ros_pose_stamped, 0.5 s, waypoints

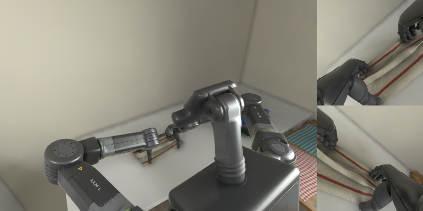R 524 -154 15, 2 0 -100, 100 -8 2, 76, tips 15 0 124, 21 91 126, 4 90 125, -13 92 122, -27 90 109. L 528 15 16, 3 0 -100, -100 8 -3, 80, tips 15 2 125, 21 -94 126, 4 -93 125, -13 -94 122, -27 -93 108. Base. Camera -58 285 675, 73 -45 -51, -55 -84 -5
right_pose: {position: {x: 0.5240, y: -0.1544, z: 0.0149}, orientation: {x: 0.733, y: 0.680, z: 0.007, w: 0.008}}
right_gripper: {position: 0.0758}
right_thumb: {thumb_x: 0.0149, thumb_y: 0.0000, thumb_z: 0.1241}
right_index: {index_x: 0.0210, index_y: 0.0912, index_z: 0.1255}
right_middle: {middle_x: 0.0041, middle_y: 0.0905, middle_z: 0.1252}
right_ring: {ring_x: -0.0129, ring_y: 0.0924, ring_z: 0.1217}
right_little: {little_x: -0.0271, little_y: 0.0902, little_z: 0.1088}
left_pose: {position: {x: 0.5278, y: 0.0155, z: 0.0161}, orientation: {x: -0.679, y: 0.734, z: -0.012, w: 0.011}}
left_gripper: {position: 0.0802}
left_thumb: {thumb_x: 0.0148, thumb_y: 0.0017, thumb_z: 0.1246}
left_index: {index_x: 0.0210, index_y: -0.0939, index_z: 0.1259}
left_middle: {middle_x: 0.0041, middle_y: -0.0932, middle_z: 0.1252}
left_ring: {ring_x: -0.0126, ring_y: -0.0943, ring_z: 0.1219}
left_little: {little_x: -0.0274, little_y: -0.0933, little_z: 0.1077}
base: {forward: 0.0000, left: 0.0000, turn_left: 0.000}

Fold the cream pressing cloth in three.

right_pose: {position: {x: 0.5312, y: -0.1548, z: 0.0131}, orientation: {x: 0.733, y: 0.680, z: 0.008, w: 0.010}}
right_gripper: {position: 0.0841}
right_thumb: {thumb_x: 0.0150, thumb_y: -0.0016, thumb_z: 0.1243}
right_index: {index_x: 0.0210, index_y: 0.0962, index_z: 0.1255}
right_middle: {middle_x: 0.0041, middle_y: 0.0965, middle_z: 0.1252}
right_ring: {ring_x: -0.0128, ring_y: 0.0959, ring_z: 0.1216}
right_little: {little_x: -0.0278, little_y: 0.0961, little_z: 0.1059}
left_pose: {position: {x: 0.5360, y: 0.0155, z: 0.0152}, orientation: {x: -0.680, y: 0.733, z: -0.013, w: 0.009}}
left_gripper: {position: 0.0691}
left_thumb: {thumb_x: 0.0149, thumb_y: -0.0103, thumb_z: 0.1262}
left_index: {index_x: 0.0210, index_y: -0.0886, index_z: 0.1267}
left_middle: {middle_x: 0.0041, middle_y: -0.0901, middle_z: 0.1251}
left_ring: {ring_x: -0.0126, ring_y: -0.0897, ring_z: 0.1218}
left_little: {little_x: -0.0272, little_y: -0.0920, little_z: 0.1080}
